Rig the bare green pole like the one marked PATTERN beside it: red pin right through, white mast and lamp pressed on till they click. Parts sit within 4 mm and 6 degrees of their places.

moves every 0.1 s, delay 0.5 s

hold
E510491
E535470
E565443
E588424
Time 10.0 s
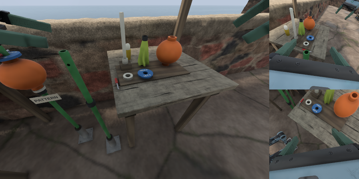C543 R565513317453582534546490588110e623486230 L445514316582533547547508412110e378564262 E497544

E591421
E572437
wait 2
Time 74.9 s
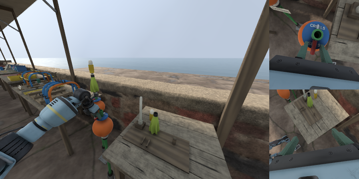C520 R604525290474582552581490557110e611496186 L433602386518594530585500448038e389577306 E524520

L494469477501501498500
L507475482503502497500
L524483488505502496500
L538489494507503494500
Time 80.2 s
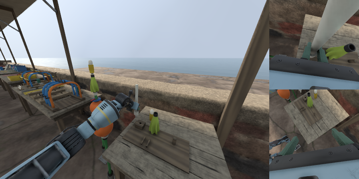C520 R604525290474581552581490557110e611496186 L500593407539566564585500448020e429583319 E524520

L452477480500486500500
L454479481501487500500
L457481483502489500500
L465485486501493500500
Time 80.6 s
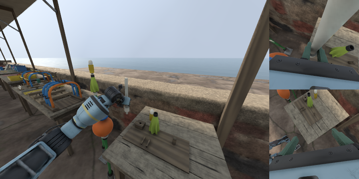C520 R604525290474581552581490557110e611496186 L480581398525566571594500467020e415581317 E524520

L475489490500496500500
L487495495
hold
hold
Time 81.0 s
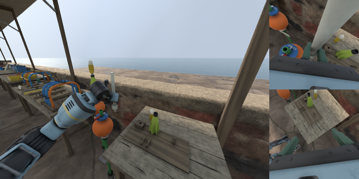C520 R604525290474581552581490557110e611496186 L459570389510564576599500486020e401579313 E524520

hold
L490500506
L479500513
L471501517
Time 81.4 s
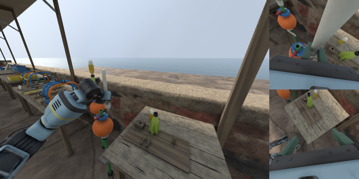C520 R604525290474581552581490557110e611496186 L454568387509564576599500488020e396577311 E524520

L469502518
L473504516501500499500
L479506512
L489508506
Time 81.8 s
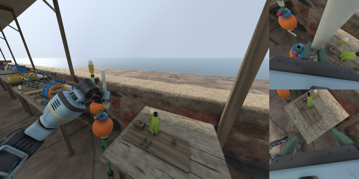C520 R604525290474581552581490557110e611496186 L448568391509564576599500488020e394576310 E524520

L497509501
L501509500
L500509500
L500510500
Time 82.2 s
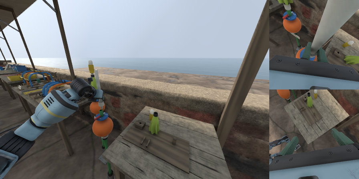C520 R604525290474581552581490557110e611496186 L438570397510564576599499488020e389576307 E524520

L500510499
L500511499
L500512500
L500513500
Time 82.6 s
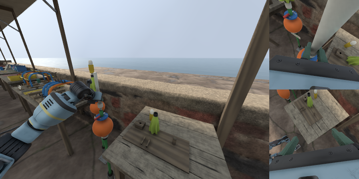C520 R604525290474581552581490557110e611496186 L437574397509564576599499488020e387577305 E524520

L500514500
L500517500
L500522501
L500523501
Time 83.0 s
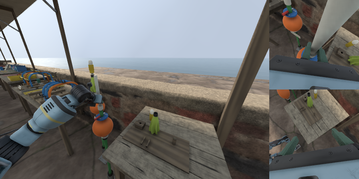C520 R604525290474581552581490557110e611496186 L437579397509564577599499488020e386578304 E524520

hold
L501523502
hold
L501522503
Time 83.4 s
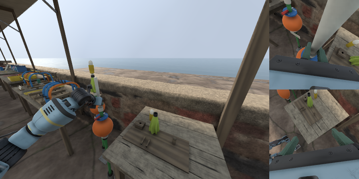C520 R604525290474581552581489557110e611497187 L437580398509561578599500488020e385580303 E524520

L501517503
L501510502
L501504502
L501499501
L501498500497500500500
hold
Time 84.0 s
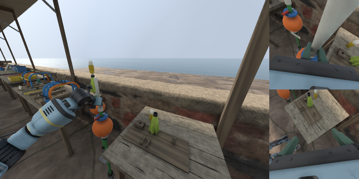C520 R604526290474581552581490557110e611497187 L436580398509561579599500489020e385579303 E524520

hold
L499497499499500500526
hold
L500499499
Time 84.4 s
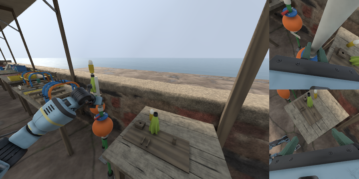C520 R604525290474582552581490557110e611496186 L437580397509563577599500488020e386579303 E524520

hold
hold
hold
hold
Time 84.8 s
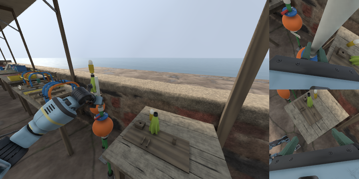C520 R604525290474581552581490557110e611496186 L437579397509563577599500488039e386579303 E524520

L499496488
L497491475500499499516
L496487463
L497485457500501500500
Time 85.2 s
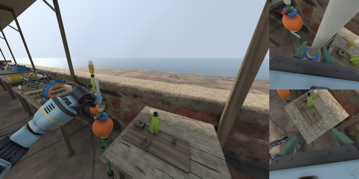C520 R604525290474582552581490557110e611496186 L437579397509564576599500488046e386579304 E524520

L507487458499504501500
L520491463497506501500
L536497472496509501500
L548501480496513501500
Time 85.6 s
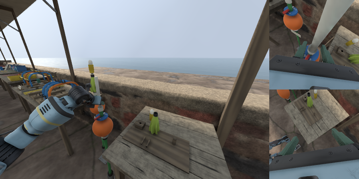C520 R604525290474581552581490557110e611496186 L436576388509563577599499489062e380576299 E524520

L554504487497514501500
L555506493497514501500
L556508498498515501500
L555509501499514500500
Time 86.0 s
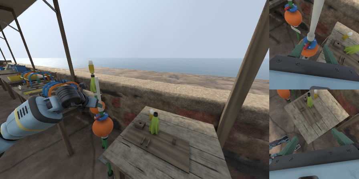C520 R604525290474581552581490557110e612496186 L442572373513565575598500482062e378574298 E524520

L555511503499514500500
L554511506499514500500
L553511508500513499500
L552512509501513499500
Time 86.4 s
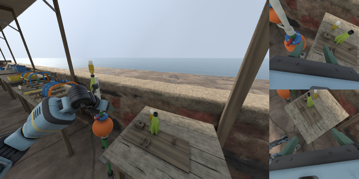C520 R604525290474582552581490557110e611496186 L468574368529569566591501460062e393580308 E524520

L552512511501512499500
L551513514501512498500
L550513516502511498500
L548514518502510498500
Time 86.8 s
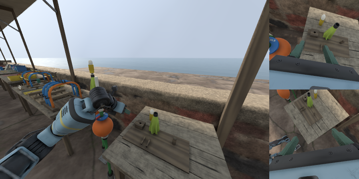C520 R604525290474582552581490557110e611496186 L489579370540570559583500444062e410584314 E524520

L544514521502509498500
L539515523502508498500
L528513521
L517509517501502499500
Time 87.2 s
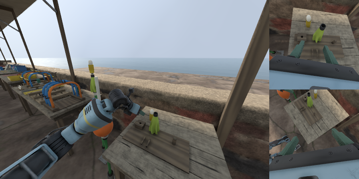C520 R604525290474582552581490557110e611496186 L514585376553568550569500428062e426585318 E524520

L507505510
hold
hold
hold
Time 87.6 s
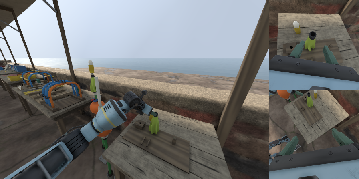C520 R604525290474582552581490557110e611496186 L530591384559566545561500421062e441584319 E524520

hold
L500500500
L502504504
L506511511
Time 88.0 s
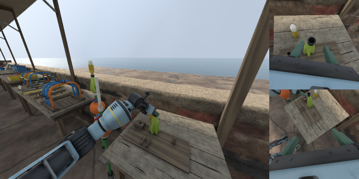C520 R604525290474582552581490557110e611496186 L533592387560566545560500420062e443583319 E524520

L509516514
L511517513
L510514511
L509511508
L506508505
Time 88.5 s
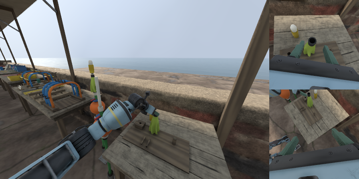C520 R604525290474581552581490557110e612496186 L534595390560566545560500420062e445583319 E524520

hold
hold
L500500500500500500460
L500500500500500500460
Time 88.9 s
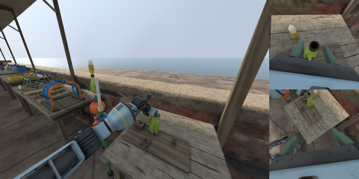C520 R604525290474582552581490557110e611496186 L539601395560566545560500420062e452582318 E524520

L501500500500500500460
L500500500500500500460
L500500500
hold
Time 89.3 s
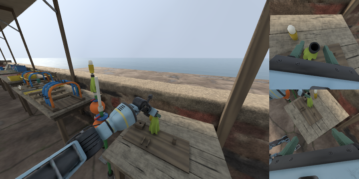C520 R604525290474582552581490557110e611496186 L539602395560566545560500420055e453582318 E524520

hold
hold
L500488500
L500476500
L500469500
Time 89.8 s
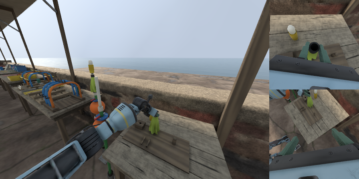C520 R604525290474582552581490557110e611496186 L540602395560566545560500420030e453582318 E524520

L500469500
L500467500
L499465500
L494460500499497501500
L488453500498494501500
L482449500498492502500e500474504
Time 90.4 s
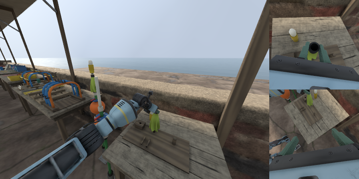C520 R604525290474581552581490557110e611496186 L540592395560566545560500420030e453576319 E524520

L478450500498490503500
L475451499497488502500
L472452499497487502500
L470453499498487502500
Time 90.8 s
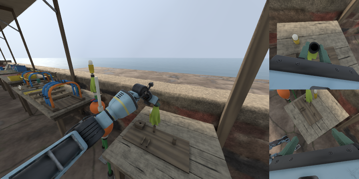C520 R604525290474582552581490557110e611496186 L538575395558567546563499422030e453566321 E524520

L469454499498486502500
L467454499498485502500
L466454499499484502500
L465456499500484502500
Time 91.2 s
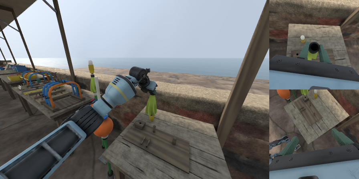C520 R604525290474581552581490557110e611496186 L528553395548570552574498433030e452554323 E524520

L464456498501484501500
L463456498501484501500
L463458497502484501500e491466491
L462458497503485500500e487466490
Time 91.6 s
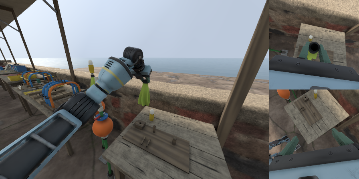C520 R604525290474581552581490557110e611496186 L512530394532573560588499453030e450540322 E524520

L460458497503485500500e489468488
L459459496504485500500e491471488
L460460495505485500500e489472486
L459463494504487499500
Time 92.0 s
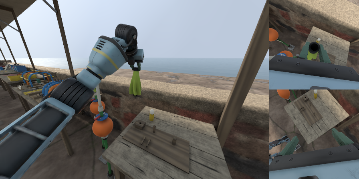C520 R604525290474581552581490557110e611496186 L498514393518573566596501473030e447525319 E524520

L459467494504489499500
L467476495503493500500
L477485495502496500500
L488494497
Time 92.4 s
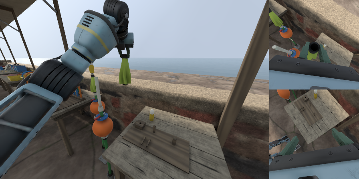C520 R604525290474582552581490557110e611496186 L480496392502569572600501496030e442512314 E524520

hold
L501500500
hold
L498499500
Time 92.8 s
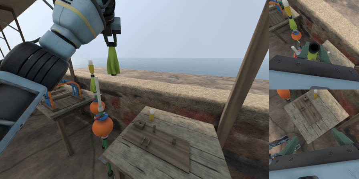C520 R604525290474581552581490557110e612496186 L464483389493566575600500510030e438506310 E524520

L487500503
L474500507
L463501510
L459502510
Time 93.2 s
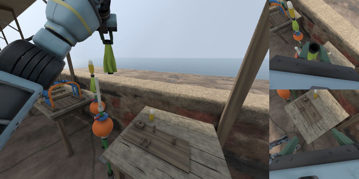C520 R604525290474581552581490557110e611496186 L462482389492566575599500511030e437506310 E524520

L460503510
L464505509
L477508506
L490510503
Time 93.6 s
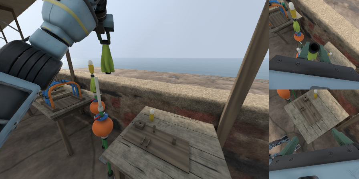C520 R604525290474581552581490557110e611496186 L455482391492566575599500511030e431507310 E524520

L497510501
L500510500
L500512500
L500515500
